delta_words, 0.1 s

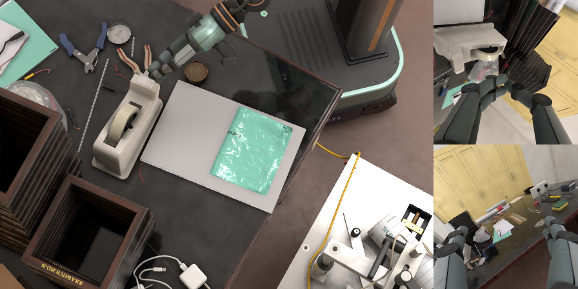R -246 1170 1164, -77 7 -64, -56 41 72, 126, tips 0 -75 146, 12 74 147, -12 74 147. L -114 1258 594, -78 36 -52, 6 -78 -63, 0, tips 0 6 145, 12 -5 146, -12 -5 146. Camera 1453, 0 94 33, 100 0 0

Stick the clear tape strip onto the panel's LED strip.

R right 0 L right 16 down 5 near 19 tipaway 9 ccw 3 tipleft 3t500485492i500512494m500512494
